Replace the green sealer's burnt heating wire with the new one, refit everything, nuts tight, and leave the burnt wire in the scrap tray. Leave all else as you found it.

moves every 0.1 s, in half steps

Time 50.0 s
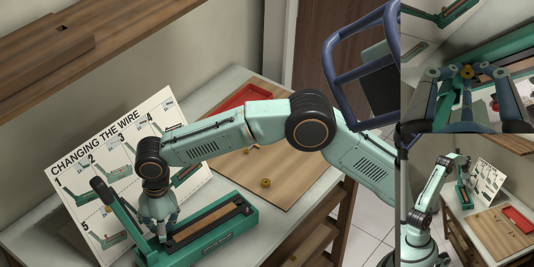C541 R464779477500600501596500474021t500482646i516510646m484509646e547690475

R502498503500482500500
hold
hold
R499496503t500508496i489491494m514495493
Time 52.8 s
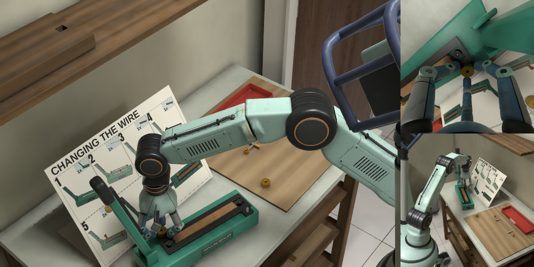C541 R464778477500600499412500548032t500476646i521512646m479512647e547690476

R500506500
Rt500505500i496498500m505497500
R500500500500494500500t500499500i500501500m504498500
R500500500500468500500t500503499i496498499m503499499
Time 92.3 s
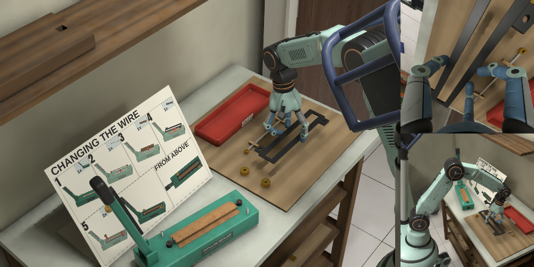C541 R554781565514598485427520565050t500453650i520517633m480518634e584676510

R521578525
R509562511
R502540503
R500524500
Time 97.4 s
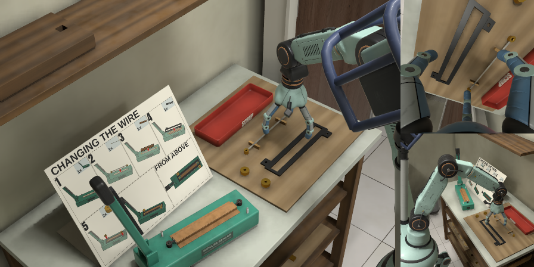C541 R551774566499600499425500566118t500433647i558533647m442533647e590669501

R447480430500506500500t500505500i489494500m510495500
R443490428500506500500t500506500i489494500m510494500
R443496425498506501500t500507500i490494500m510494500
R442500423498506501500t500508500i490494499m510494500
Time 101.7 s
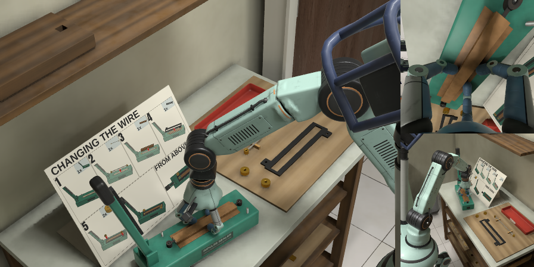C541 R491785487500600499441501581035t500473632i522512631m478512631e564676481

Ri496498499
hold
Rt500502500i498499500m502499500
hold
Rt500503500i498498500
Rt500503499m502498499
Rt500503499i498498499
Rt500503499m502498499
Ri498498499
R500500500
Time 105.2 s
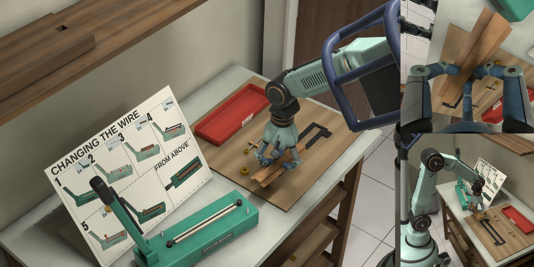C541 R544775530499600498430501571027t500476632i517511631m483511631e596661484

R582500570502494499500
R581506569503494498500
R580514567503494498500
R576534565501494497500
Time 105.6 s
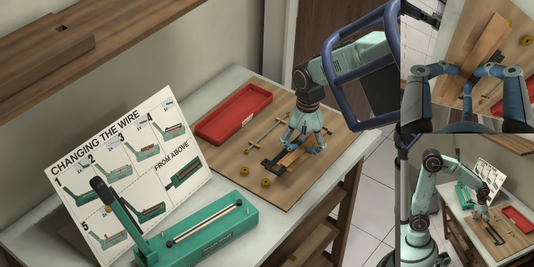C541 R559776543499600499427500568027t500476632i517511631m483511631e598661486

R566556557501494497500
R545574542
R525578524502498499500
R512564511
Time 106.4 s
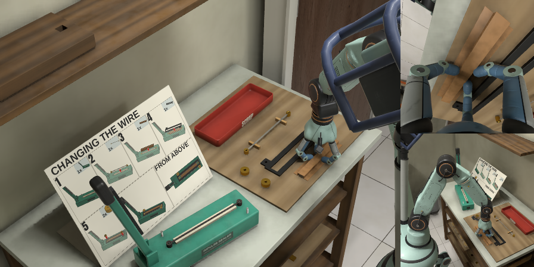C541 R573797554500600499424500565027t500476632i517511631m483511631e593668502

hold
Rt500502500
Rt500501500i500499500m500499500
Rt500499500i501501500m499501500
Rt500497500i503502500m497502500
Rt500494500i505503500m495503500
Rt500491502i509504501m491504501
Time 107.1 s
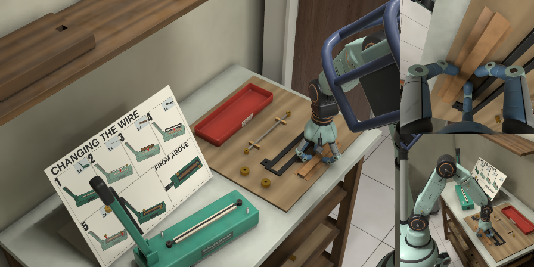C541 R573797554500600499424500565031t500475631i518512631m481512631e593668502

Rt500491502i508503501m490504501
Rt500493502i507503502m491503502
Ri505502501m494502501
Rt500499502i503501501m497501501
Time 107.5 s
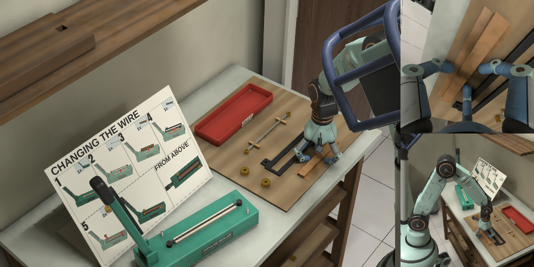C541 R573797554500600499424500565049t500466632i527516632m471516632e593668502

Rt500503501i497498499m503498500
Rt500504500i495497498m505497499
Ri496497499
hold
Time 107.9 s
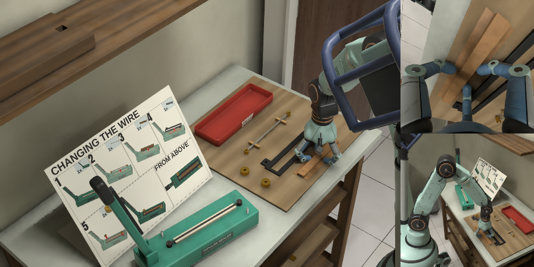C541 R573797554500600499424500565040t500470632i523513631m476514631e593668502

Rt500499501i503502502m498502502
Rt500503501i497499501m504498501
R500490500t500509501i497498501m503499501
R500476500t500506501m503498501
R497456499t500504500i496498500m504498500
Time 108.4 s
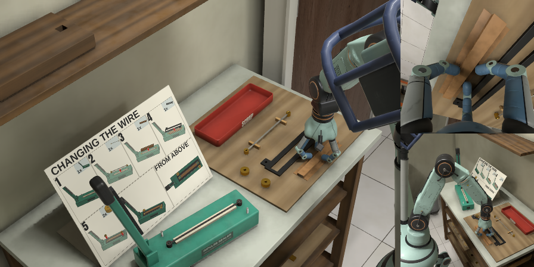C541 R573794554500600499424500565032t500477633i521512632m478512632e593667501

R494440494500496500500t500502500i496498500m504498500
R481426482500486500500t500503500m504498500
R465420468500478500500t500500499i498498499m502499499
R447434451500466500500t500504497i493496496m507496496
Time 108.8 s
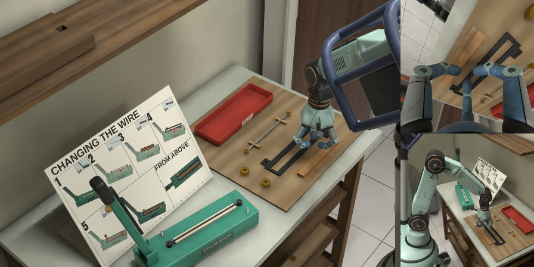C541 R567778549500600500417500556025t500479632i517510632m483510632e598662490

R432456440499456498500t500501499i498499499m502499499
R423478431497450499500t500504498i495497497m505497497
R419492428498448501500t500499502i503502503m497502503
R418498427498448501500
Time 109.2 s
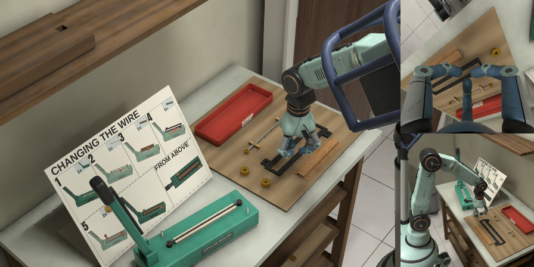C541 R551773535501600500402501521019t500481632i515508631m485509631e599660483

R418500427498446501500
R419502428498448501500
R418502427498448501500i501500500
R420502426498446501500
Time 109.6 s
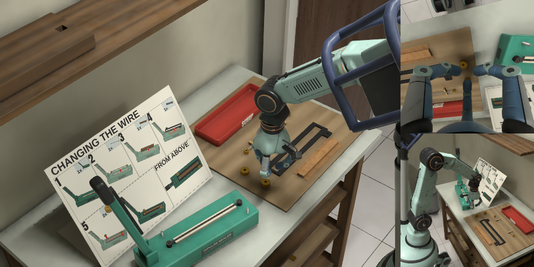C541 R533773519501600500402501481024t500480633i517510633m483510633e595661483

R420504426498448501500
R422506429498450501500
R428508435498452501500
R445514450498464501500
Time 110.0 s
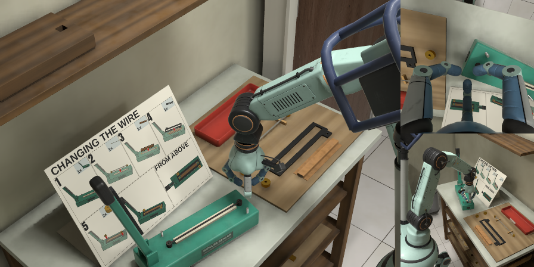C541 R517774505502600500415502448024t500480633i517510633m483510633e587664483

R465516468498478501500
R481512486499488503500
R495508496
R500504500498500501500
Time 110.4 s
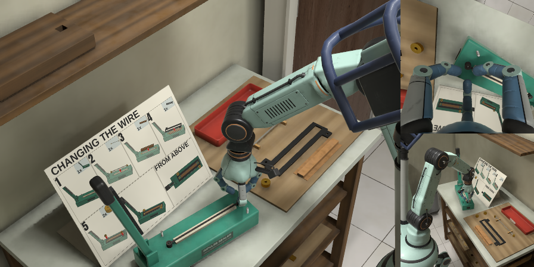C541 R514777502501600500419501441024t500480633i517510633m483510633e583665483

hold
R500502500
hold
hold
hold
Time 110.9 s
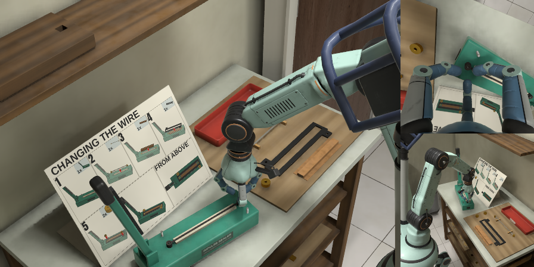C541 R514777502501600499419500441024t500480633i517510633m483510633e582666483

R502510499
R501522497
R501530497
R500532500
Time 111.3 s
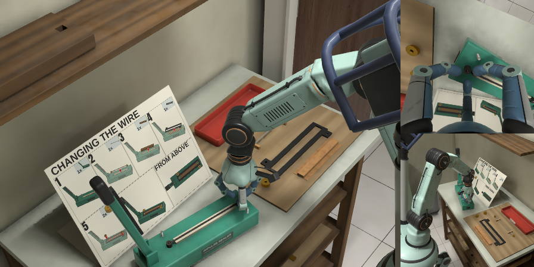C541 R514781501501600499419500441024t500480633i517510633m483510633e581666483

R500524500
R500514500
hold
hold
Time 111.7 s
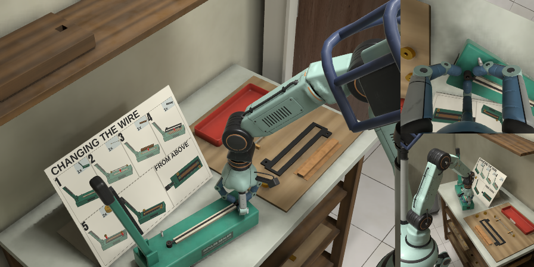C541 R514784502501600499419500441024t500480633i517510633m483510633e579668484

hold
Rt500505500i495498500m505497500
hold
Rt500505500i495498500
Rt500504500i495497500m505497500
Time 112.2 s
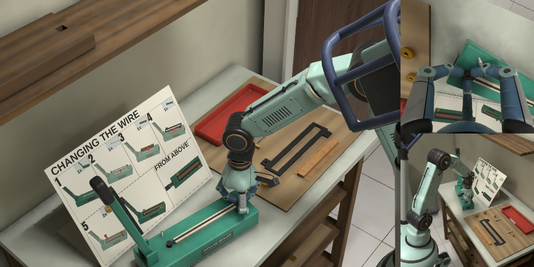C541 R514784502501600499419500441013t500485633i513508633m487508633e579667484

Rt500504500i495497500m505497500
Rt500502500i500500499m500500499
Rt500503497i494496495m506496495
Rt500508493i488493489m512493489
Rt500511491i484491486m516491486
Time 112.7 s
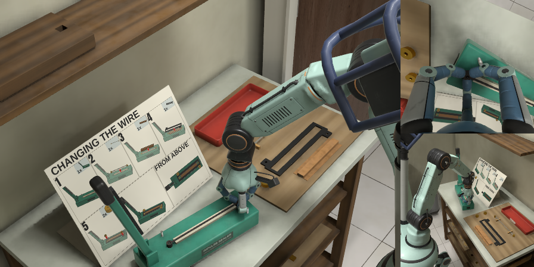C541 R514784502501600499419500441009t500488632i511506632m489506632e579667484

Rt500510493i484492488m516492488
R500500500499500503500
R500498500496500505500
R501494502496500505500
R501490502496500505500
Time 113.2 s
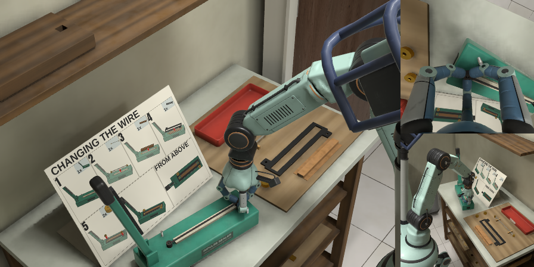C541 R514784502498600498419497441009t500488631i511506632m489506632e580667484

R502488499
R502486499499500503500
R500478500
R500468500498500501500
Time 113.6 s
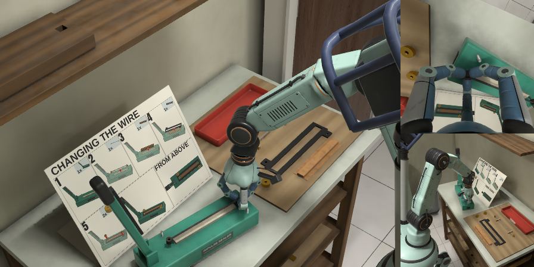C541 R514781501496600497419495442009t500488631i511506632m489506632e583666484

R500466500
R500474500
R500484500
R500492500
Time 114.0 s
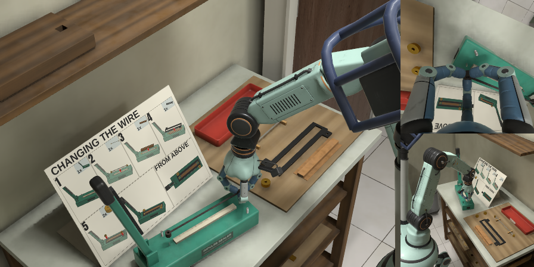C541 R514775501496600496419494442009t500488631i511506632m489506632e586664483

R500496500
hold
hold
hold
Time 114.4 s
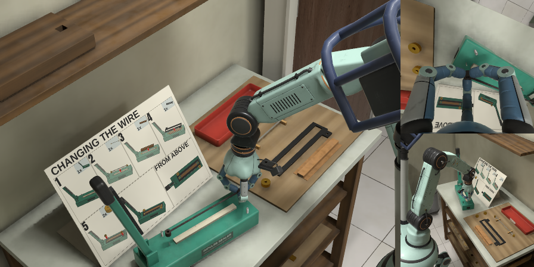C541 R514774501496600496419494442009t500488631i511506632m489506632e586664482

R502498511500512500500
R508492523499530498500
R531478532498556497500
R556462538498580497500
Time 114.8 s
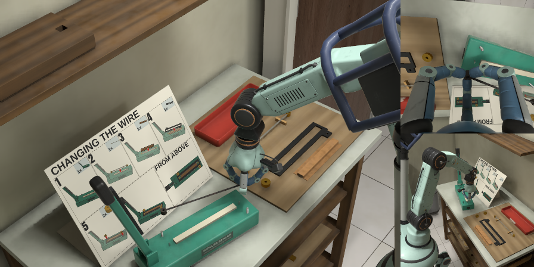C541 R519771507496600496405495470009t500488631i511506632m489506632e588663483

R571452539498596494500
R572452544498602494500
R555462558498604494500
R529476574499604496500
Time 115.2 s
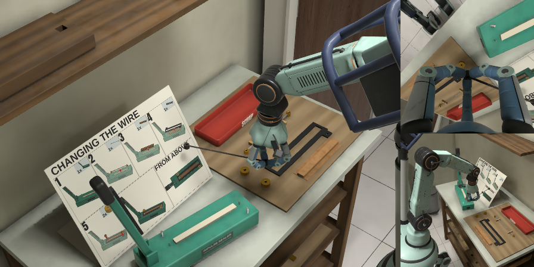C541 R532762518497600498410498544009t500488631i511506632m489506632e599659479

R495498587499592496500
R469516595502580496500
R456524596502570496500
R450526595503566498500
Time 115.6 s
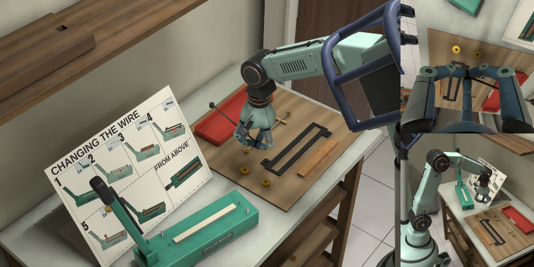C541 R526765538500600499451501587009t500488631i511506632m489506632e589664488

R446526593504564499500
R446528593504564499500
R446528593504564499500t500509494i484492487m517492487
R446528593504564499500
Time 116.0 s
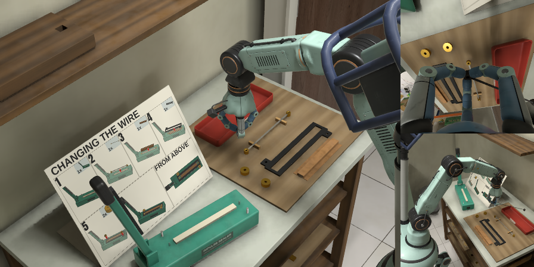C541 R515771559501600501498499600009t500488631i511506632m489506632e576676502

R446528593506566501500
R447528594506568501500
R449526591506566501500
R451526582506560501500
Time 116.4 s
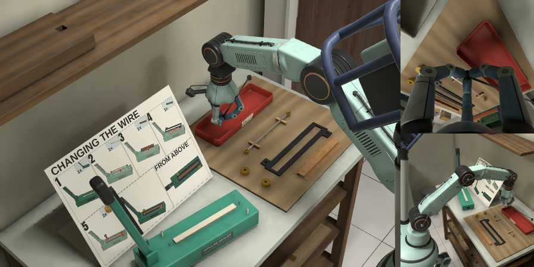C541 R504776579503600503546496589009t500488631i511506632m489506632e564694516

R462528563506546501500
R477530541504530502500
R490520518503514501500
R496510505
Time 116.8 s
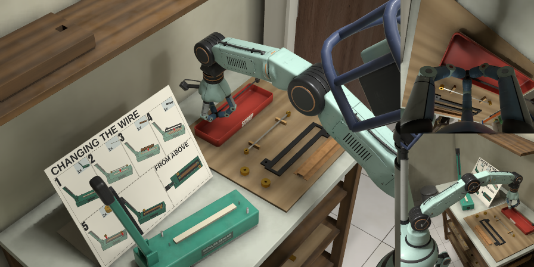C541 R500781587503600504563495577009t500488631i511506632m489506632e558708523

hold
hold
hold
R500502500
hold
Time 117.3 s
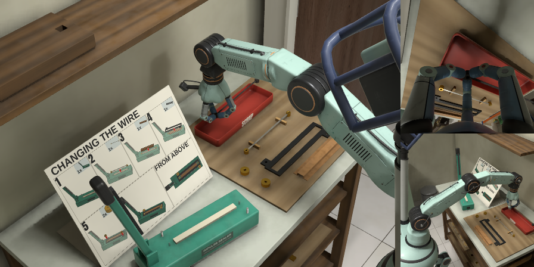C541 R500782587503600505563494578009t500488631i511506632m489506632e558708523

hold
hold
R502508499
R503520498
R503532498498500504500
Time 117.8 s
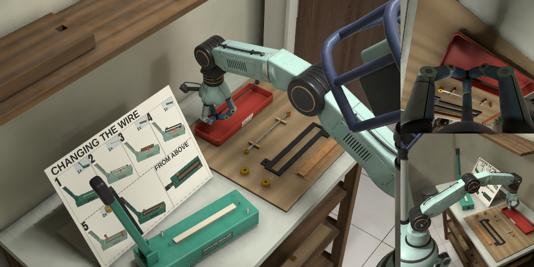C541 R500784586503600505563494578009t500488631i511506632m489506632e558708523

R503540498493500507500t500509495i483493487m517492486
R503542501489500509500
R501540502488500510500
R501526502491500508500
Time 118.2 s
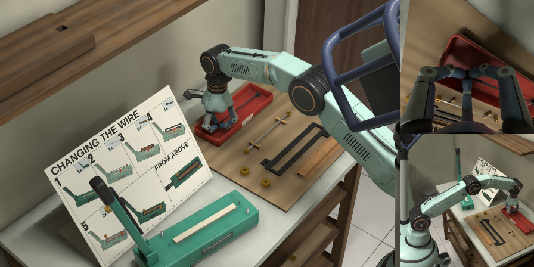C541 R500792586498600499563502578009t500488632i511506632m489506632e560710525

R500516500
R500512500
R500510500
R500506500
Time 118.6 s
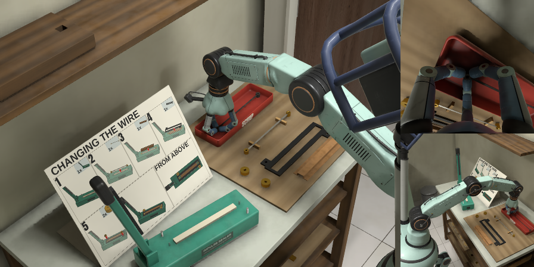C541 R500795586496600496563506578009t500488632i511506632m489506632e560712526

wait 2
Rt500505497i491496494m509496494
Rt500499500i499500500m501500500
Rt500498500i502501500m498501500
Rt500496500i504502500m496502500
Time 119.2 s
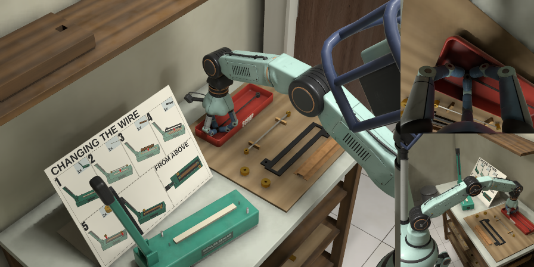C541 R500795586496600496563506578012t500485633i512507633m489507633e559712526

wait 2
Rt500498500m496502501
Ri504502501m495502501
Rt500498500
Ri505502502m494502502
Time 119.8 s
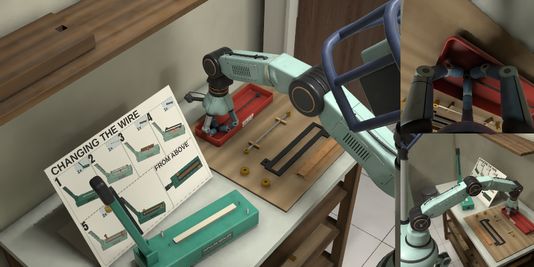C541 R500795586496600496563506578014t500484632i512508631m488508631e560712526

Rt500498501i506502502
Rm494502502
Rt500498501m493502503
Rt500498501i507502503
Ri507503503m492502503
R500500500i508503503
R500492500t500498501m492502503
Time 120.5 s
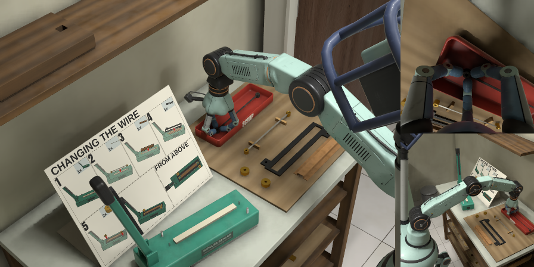C541 R500795586495600496563506578016t500483632i513508632m487508632e560711526

R500478500t500498501m492502503
R500462500t500500499i506501502
R500460500t500501499i500499500m499500500
R500470500i496498499m504499499
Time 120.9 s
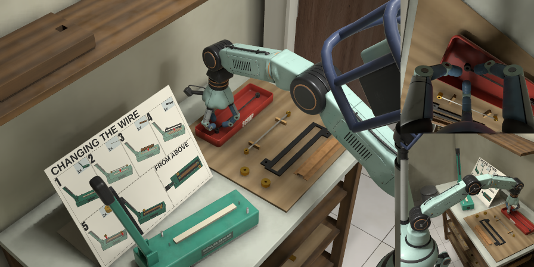C541 R500789586495600496563506578027t500481633i520511634m479510634e560709525

R500482500t500501500m505498498
R500490500
Ri498500499
hold
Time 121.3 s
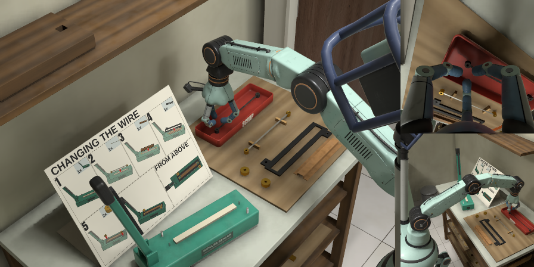C541 R500786586495600496563506578020t500483632i515509633m484508633e561708525

Rm501500500
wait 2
R509498499500488500500i499499500
R521496496501474502500
R538496492503452501500
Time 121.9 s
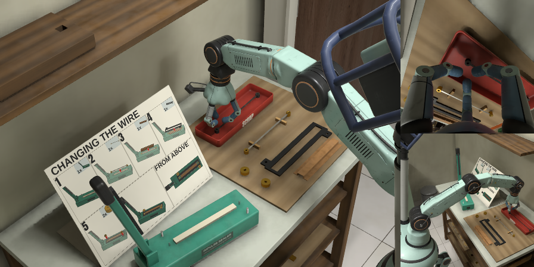C541 R502785585495600496555506583019t500483632i515509633m485509633e562706525

R554498488506430501500
R566498483506414501500
R572498482506408498500
R574500482506404498500
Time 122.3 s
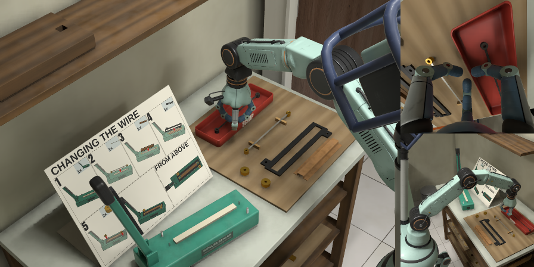C541 R516785582497600498497502600018t500483632i514508632m485509633e569693520

R574502482504404499500
R570504483503408498500
R562508485503420498500
R544512490502442496500
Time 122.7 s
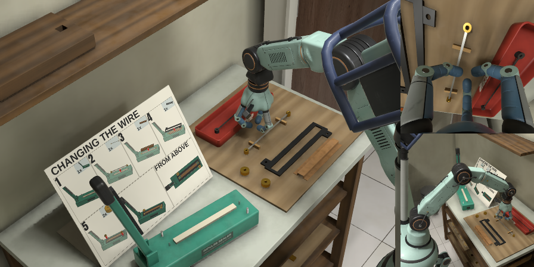C541 R530786578498600499441500581018t500483632i514508632m485509633e576684516

R526512495501466497500
R511510498501484497500
hold
R499502498500500500500
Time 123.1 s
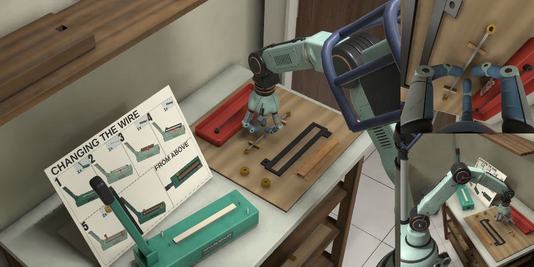C541 R535788577500600499424500565018t500483632i514508632m485509633e577683515

R499502498
R500502500
hold
hold
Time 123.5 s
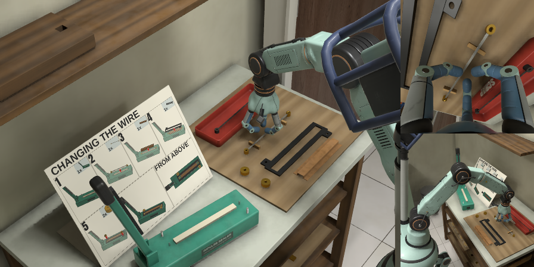C541 R535788577500600499424500565018t500483632i514508632m485509633e577683515

R498512501
R498522501
R499528498
R499528498
